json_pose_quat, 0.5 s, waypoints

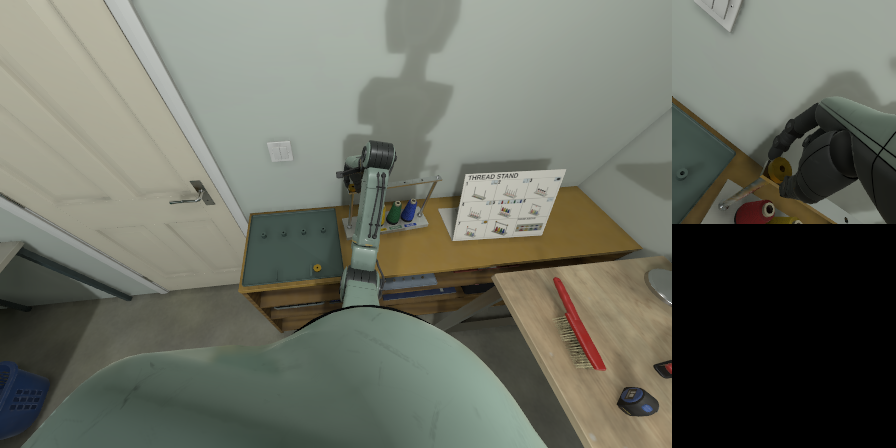R 670 217 283, 2 2 -100, 81 58 3, 3, tips 4 41 148, 36 73 150, 8 53 84, -13 50 74. Base. Head 24 54. Camera 97 30 865, 54 24 -81, 41 -91 0
{"arm": {"position": [0.670, 0.217, 0.283], "rotation": [0.007, 0.459, 0.888, 0.013], "gripper": 0.003, "thumb": [0.004, 0.041, 0.148], "index": [0.036, 0.073, 0.150], "middle": [0.008, 0.053, 0.084], "ring": [-0.013, 0.050, 0.074]}, "base": [0.000, 0.000, 0.000], "head": [0.420, 0.937]}

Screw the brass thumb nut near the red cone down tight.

{"arm": {"position": [0.670, 0.217, 0.282], "rotation": [0.007, 0.459, 0.888, 0.012], "gripper": 0.000, "thumb": [0.021, 0.043, 0.146], "index": [0.023, 0.071, 0.148], "ring": [-0.013, 0.050, 0.073]}}
